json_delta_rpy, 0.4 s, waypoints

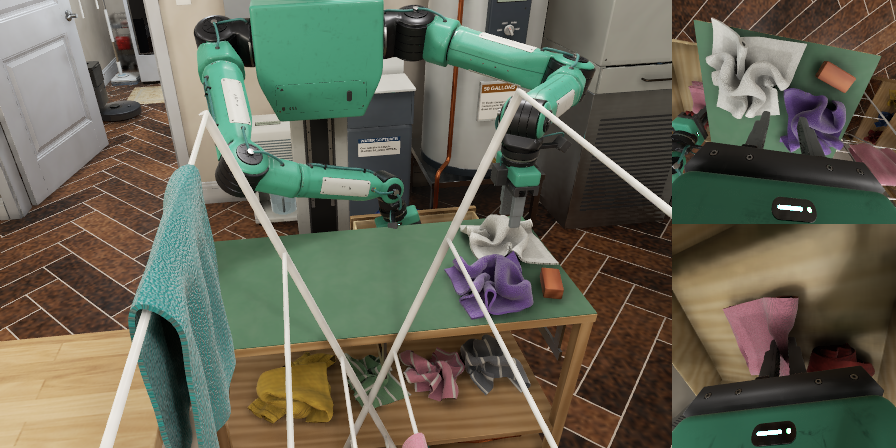R 330 201 702, 2 30 -95, -1 -95 -30, 12. L 600 343 960, 0 0 -100, 100 -2 0, 41. Base. Camera 1498 -81 1531, -85 7 -53, 10 99 -4

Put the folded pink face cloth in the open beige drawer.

{"right": {"position": {"x": -0.1, "y": -0.3, "z": 0.1}, "rotation": {"roll": -0.4, "pitch": 0.1, "yaw": 0.1}, "grip": 0.25}, "left": {"position": {"x": 0.0, "y": -0.2, "z": 0.1}}}
